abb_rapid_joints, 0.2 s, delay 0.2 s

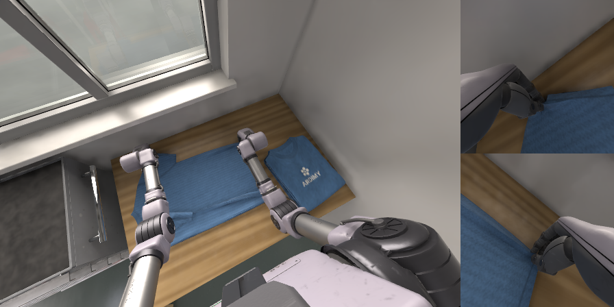R joints 7 -3 85 -5 -57 3, 527 -252 19, -1 0 -100, 100 -4 -1, 0, tips 15 44 121, 21 58 125, 5 55 125, -11 51 122, -29 52 110. L joints 35 -3 47 -3 -44 0, 667 237 28, 0 0 -100, -100 4 0, 0, tips 13 -42 124, 21 -51 126, 5 -46 125, -11 -47 122, -28 -49 110. Torso joints 523. Base. Camera 211 -24 830, 33 -16 -93, -43 -90 0
T_ROB_R: MoveAbsJ [7.4,-3.4,85.4,-5.2,-56.5,2.8], vmax, fine, tool0;
T_ROB_R: g_MoveTo 0.0;
T_ROB_R: Set_thumb [15.1,44.3,121.2];
T_ROB_R: Set_index [21.4,57.8,125.2];
T_ROB_R: Set_middle [5.0,55.2,125.0];
T_ROB_R: Set_ring [-11.1,51.1,121.6];
T_ROB_R: Set_little [-29.1,52.2,109.5];
T_ROB_L: MoveAbsJ [34.7,-3.0,46.6,-2.5,-44.5,0.1], vmax, fine, tool0;
T_ROB_L: g_MoveTo 0.0;
T_ROB_L: Set_thumb [13.5,-42.0,124.1];
T_ROB_L: Set_index [20.7,-50.9,125.8];
T_ROB_L: Set_middle [5.0,-45.9,124.7];
T_ROB_L: Set_ring [-10.7,-46.9,121.8];
T_ROB_L: Set_little [-28.4,-48.7,109.6];
Set_torso [522.7];
Set_base [0.0,0.0,0.0];

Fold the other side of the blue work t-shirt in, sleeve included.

T_ROB_R: MoveAbsJ [6.5,-3.6,89.8,-5.3,-60.0,2.3], vmax, fine, tool0;
T_ROB_R: Set_thumb [19.2,72.3,106.2];
T_ROB_R: Set_index [19.4,36.8,116.2];
T_ROB_R: Set_middle [5.0,44.2,120.0];
T_ROB_R: Set_ring [-11.1,50.1,121.6];
T_ROB_R: Set_little [-29.1,51.2,109.5];
T_ROB_L: MoveAbsJ [29.8,-3.4,63.4,-2.6,-56.5,-0.6], vmax, fine, tool0;
T_ROB_L: Set_thumb [20.7,-78.8,103.3];
T_ROB_L: Set_index [18.8,-26.9,114.1];
T_ROB_L: Set_middle [5.0,-37.1,119.6];
T_ROB_L: Set_ring [-11.2,-47.6,121.8];
T_ROB_L: Set_little [-28.8,-49.5,109.6];
Set_base [-0.1,0.0,0.0];
